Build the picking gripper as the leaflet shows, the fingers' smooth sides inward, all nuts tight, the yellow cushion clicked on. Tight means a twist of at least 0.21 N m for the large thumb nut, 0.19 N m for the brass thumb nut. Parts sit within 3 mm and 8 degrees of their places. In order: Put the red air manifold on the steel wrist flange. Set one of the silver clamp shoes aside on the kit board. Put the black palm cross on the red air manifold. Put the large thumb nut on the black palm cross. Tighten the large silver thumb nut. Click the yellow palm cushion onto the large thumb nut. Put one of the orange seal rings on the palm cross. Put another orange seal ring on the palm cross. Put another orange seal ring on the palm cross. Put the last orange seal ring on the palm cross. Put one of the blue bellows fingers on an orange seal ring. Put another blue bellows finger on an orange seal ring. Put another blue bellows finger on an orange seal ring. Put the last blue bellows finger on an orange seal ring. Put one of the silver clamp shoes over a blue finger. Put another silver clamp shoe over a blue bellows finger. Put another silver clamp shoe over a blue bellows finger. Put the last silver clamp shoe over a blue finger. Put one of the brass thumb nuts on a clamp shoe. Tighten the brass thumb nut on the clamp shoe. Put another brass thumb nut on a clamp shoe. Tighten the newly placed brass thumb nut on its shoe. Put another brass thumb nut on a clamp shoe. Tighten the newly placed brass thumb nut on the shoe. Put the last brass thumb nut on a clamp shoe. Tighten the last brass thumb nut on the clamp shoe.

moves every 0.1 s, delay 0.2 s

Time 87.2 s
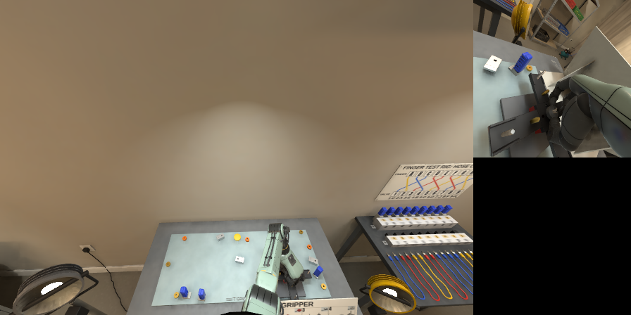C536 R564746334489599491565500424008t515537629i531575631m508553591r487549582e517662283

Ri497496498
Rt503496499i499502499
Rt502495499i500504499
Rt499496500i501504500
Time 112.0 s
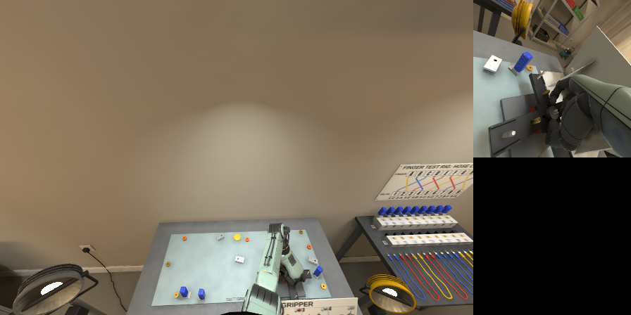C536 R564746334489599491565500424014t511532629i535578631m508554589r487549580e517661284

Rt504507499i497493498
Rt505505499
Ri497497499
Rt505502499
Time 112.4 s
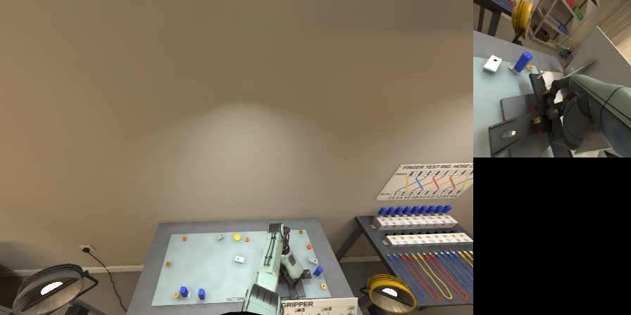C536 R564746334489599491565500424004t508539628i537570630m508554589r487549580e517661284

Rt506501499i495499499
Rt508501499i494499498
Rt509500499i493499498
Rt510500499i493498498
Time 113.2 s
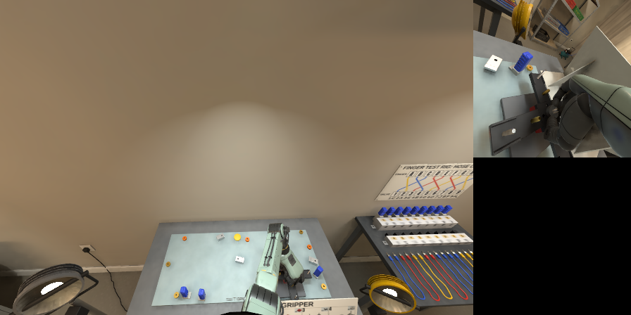C536 R564746334489599491566500424010t520536629i524577632m508554589r487549580e517661284

Rt502496500i500503499
Rt499497500i501503499
Rt493499500i507501500
Rt486501500i512497500
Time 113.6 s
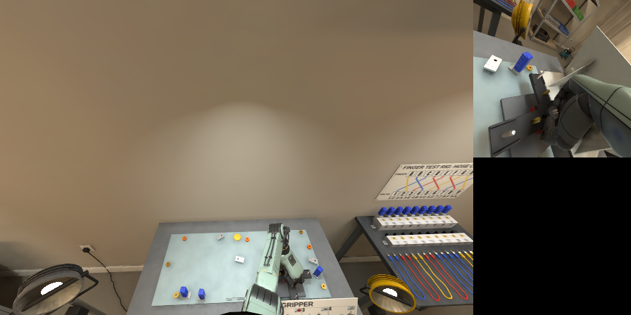C536 R564746334489599491565500424015t524532629i523579631m508554589r487549580e517661284

Rt484504500i514494500
Rt489505500i508494500
Rt496506500i502494500
Rt503507499i498494499
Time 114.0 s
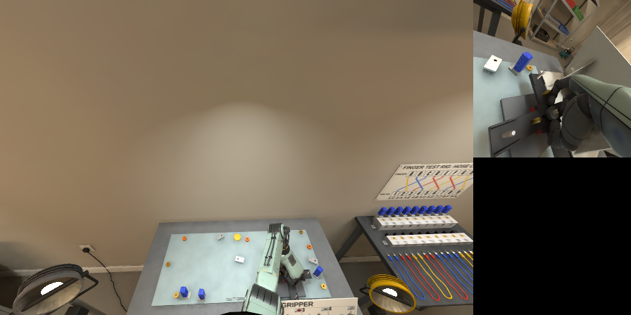C536 R564746334489599491565500424012t508534629i538576631m508554589r487549580e517661284

Rt505507499i497494499
Rt505504500i497496499
Rt505502499i497498499
Rt506501499i496498498
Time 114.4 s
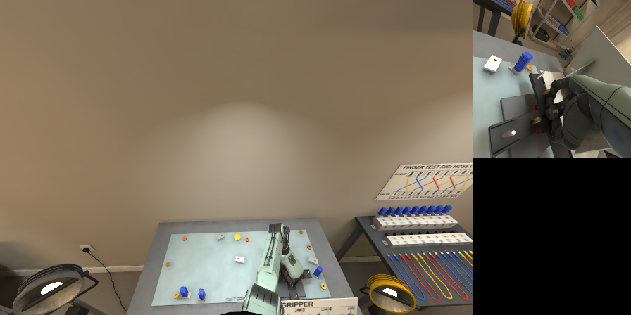C536 R564746334489599491565500424004t508539629i537570631m508554589r487549580e517661284

Rt507501498i494499498
Rt508501499i493499498
Rt510500498i493499498
Rt510501498i493497498
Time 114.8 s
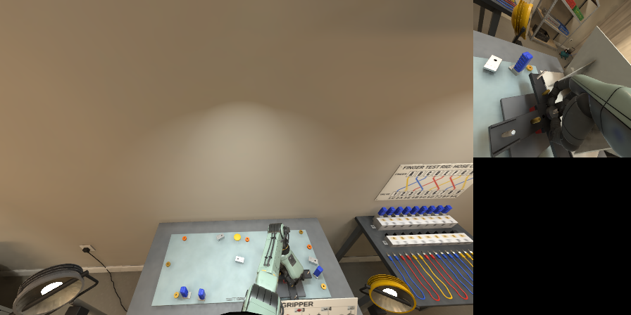C536 R564746334489599491565500424007t512538629i533573631m508554589r487549580e517661284

Rt509501498i495496498
Rt507502499
Rt504498500i499500499
Rt502496500i499503499
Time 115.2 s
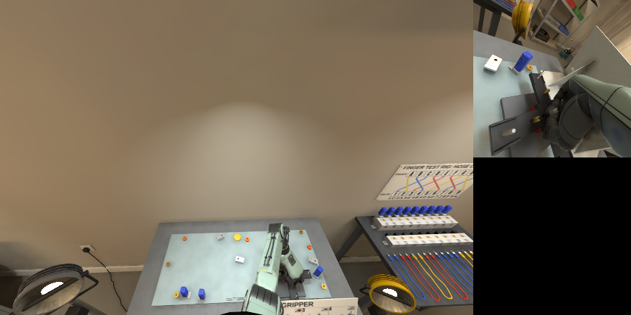C536 R564746334489599491566500424011t522536629i524577632m508554589r487549580e517661284

hold
Rt495498499i504502499
Rt488500500i510499500
Rt484503500i514495500
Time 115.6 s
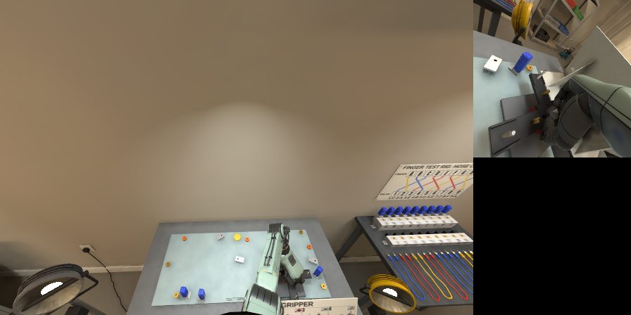C536 R564746334489599491565500424016t524532629i523580631m508554589r487549580e517661284

Rt486505500i511494500
Rt494505500i505494500
Rt501506499i500494499
Rt505507499i497494499
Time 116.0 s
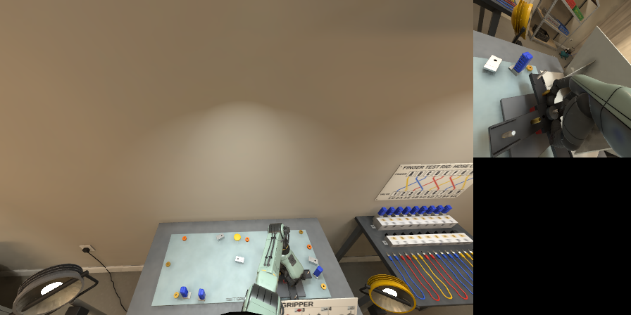C536 R564746334489599491565500424010t507535629i538575631m508554589r487549580e517661284

Rt505505499i497495499
Rt504503499i497497499
Rt505502499i496498499
Rt506501499i495499498
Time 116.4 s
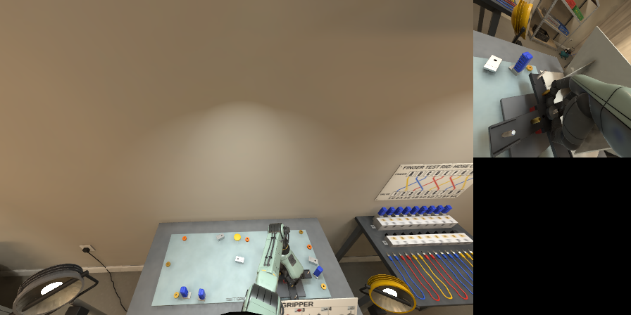C536 R564746334489599491565500424004t509539629i537570631m508554589r487549580e517661284

Rt508500499i494499498
Rt509500499i493499498
Rt510500498i493498498
Rt509501498i493497498
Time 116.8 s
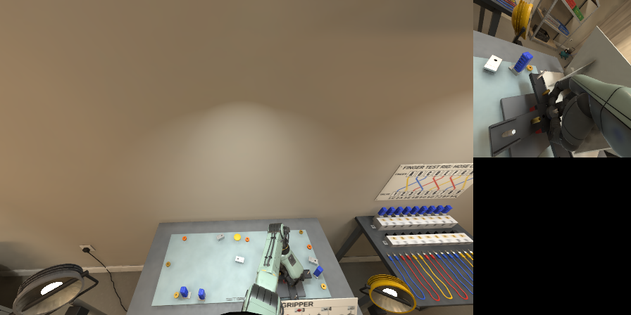C536 R564746334489599491565500424007t513537629i532574631m508554589r487549580e517661284

Rt508502498
Rt505498500i498499500
Rt503497500i500502500
Rt502496500i500503499
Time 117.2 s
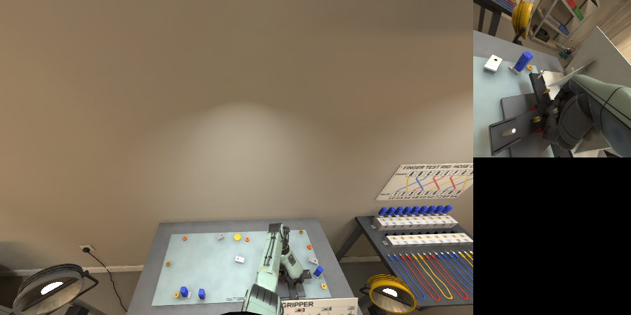C536 R564746334489599491566500424011t523535629i523577632m508554589r487549580e517661284

Rt498497500i502503499
Rt491499500i508500500
Rt485502500i513497500
Rt484505500i513494500
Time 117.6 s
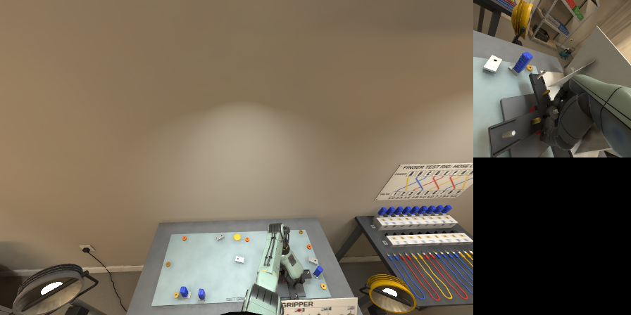C536 R564746334489599491565500424017t523531629i525580631m508554589r487549580e517661284

Rt490505500i507494500
Rt498506499i501494499
Rt503507499i497494499
Rt505506499i497494499
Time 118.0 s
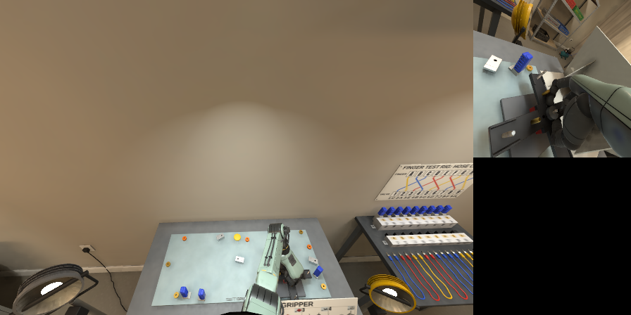C536 R564746334489599491565500424009t506536629i539574631m508554589r487549580e517661284

Ri497496499
Rt505502500i497498499
Rt506501499i495499498
Rt508500499i494499498
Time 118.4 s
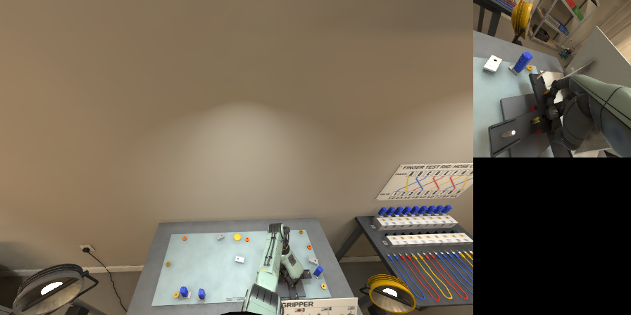C536 R564746334489599491565500424004t509539629i537570631m508554589r487549580e517661284

Rt509500498i493499498
Rt510500498i493498498
Rt510501498i494497498
Rt509502499i496496498
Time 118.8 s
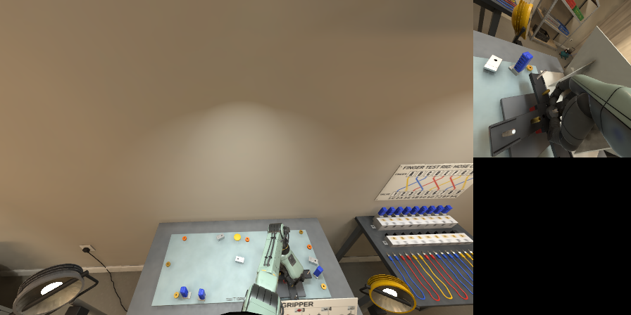C536 R564746334489599491565500424009t515537629i530575632m508554589r487549580e517661284

hold
Rt503501499i499497498
Rt502498499i499501499
Rt502496499i499504499
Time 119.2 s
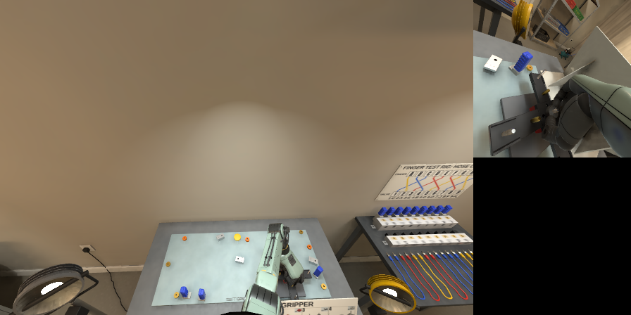C536 R564746334489599491566500424011t523535629i524577632m508554589r487549580e517661284

hold
Rt500498500
Rt499499500i501500500
Rt498500500
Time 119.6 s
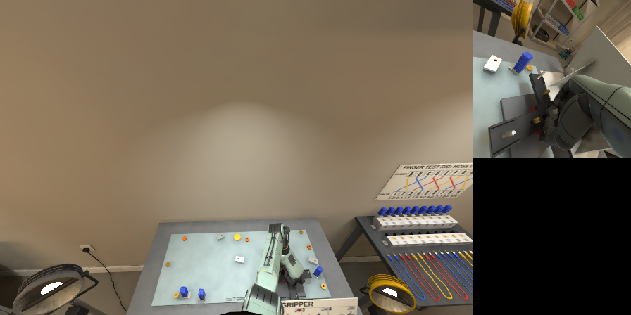C536 R564746334489599491565500424017t525531628i523581631m508554589r487549580e517661284

Rt501500500i499500500
Rt499500501i499501500m500499500
Rt498499501i499502500r500499500
hold
Rt499503500i500496500
Rt500505500i501495500
Ri501495500
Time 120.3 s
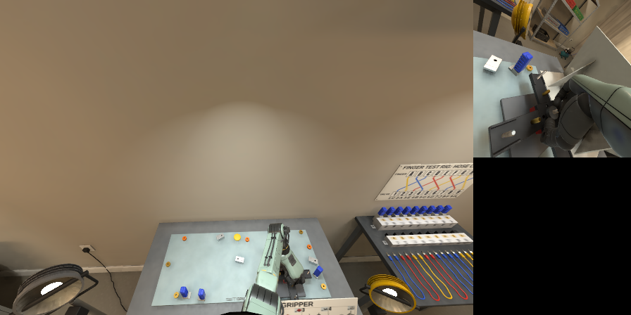C536 R564746334489599491565500424018t522530629i523582631m508553589r487549580e517661284

Rt500499500i501495500
Ri500499499
Rt500501498i500498498m500500499r500500499
Rt501505498i501496498m500500496r500500496
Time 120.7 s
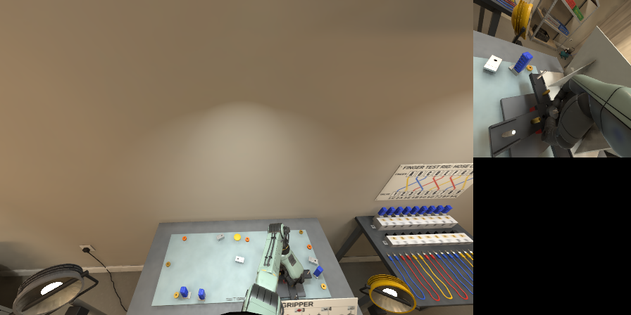C536 R564746334489599491565500424014t522532629i524576631m508553589r487548580e517661284

Rt500502499i500497499
Rt500502499i500497499m500500496r500500496
Rm500500496r500500497
Rm500500496r500500497
Rt500502500m500500496r500501497
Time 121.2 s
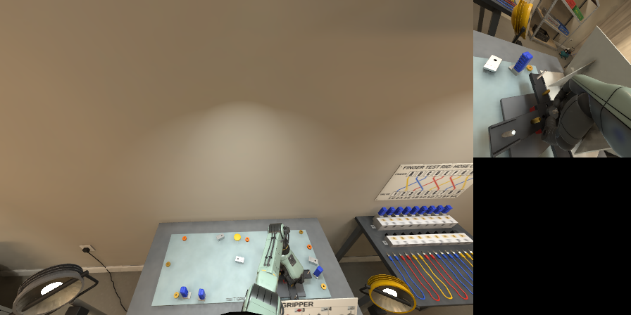C536 R564746333489599491565500424012t522534628i523576630m508553585r487548576e517661284

hold
hold
Rm500500499r500501499
hold
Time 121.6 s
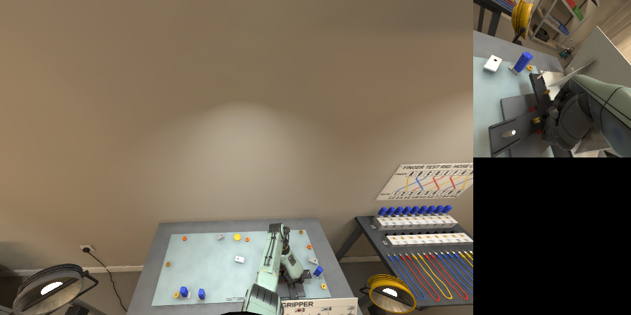C536 R564746334489599491565500424012t522534629i523576630m508553580r487549572e517661284

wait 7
Rt501504499m500500501r500500501
Rt500498500i500504500m500500503r500500502
Rt499497500i501505500m500500504r500499503
Rt494498500i506503500r500499503
Rt488501500i511499500m500500503r500500503
Rt485504500i513495500
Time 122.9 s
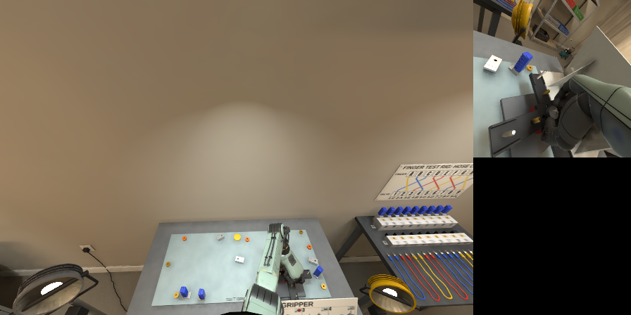C536 R564746334489599491565500424016t522532629i524580630m508553582r487550573e517661284

Rt489505500i509494500m500500502r500500502
Rt497506499i503493499m500500502
Rt503508499i497492498r500500502
Rt506509498i495491497
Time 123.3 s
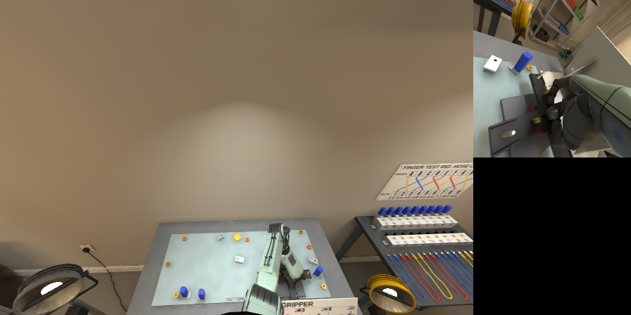C536 R564746334489599491565500424009t506536629i538575630m508553585r487550576e517661284

Rt507506499i496494498
Ri496496498m500500501
Rt507504498
Rt508504498i495497498
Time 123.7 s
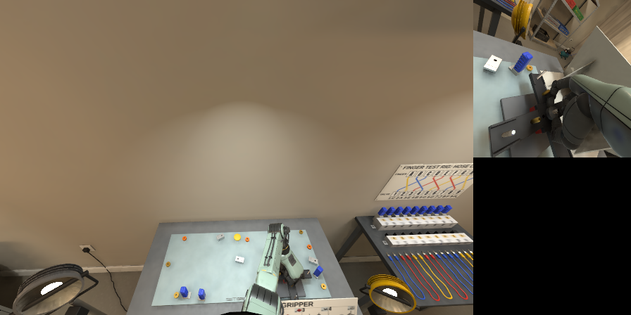C536 R564746334489599491565500424003t509540629i536570630m508553586r487550578e517661284

Rt509504498i494497498r500500501
Rt510504498i493497498
Rt510504497i494496497
Rt510505497i495495497
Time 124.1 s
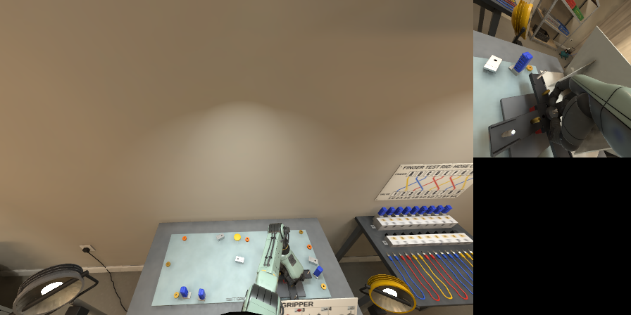C536 R564746334489599491566500424007t513537629i531574631m508553587r486550578e517661284

Rt509505497
Rt505497500i498500499
Rt503496500i499504499
Rt502496500i500505500
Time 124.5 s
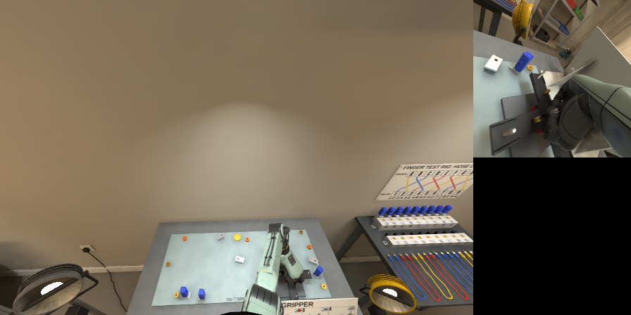C536 R564746334489599491566500425010t521536629i524576631m508553587r486550579e517661284

Rt497498500i504503500
Rt490500500i509500500
Rt486503500i513496500
Rt487504500i511494500
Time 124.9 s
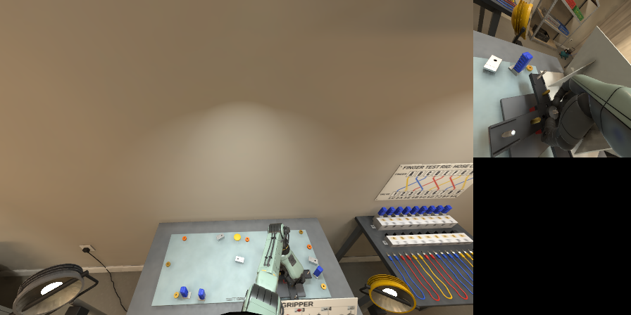C536 R564746334489599491565500424016t520531629i526581630m508553587r486550579e517661284

Rt493506500i505494500
Rt501507499i499493498
Rt505509498i495491497m500500501
Rt507507499
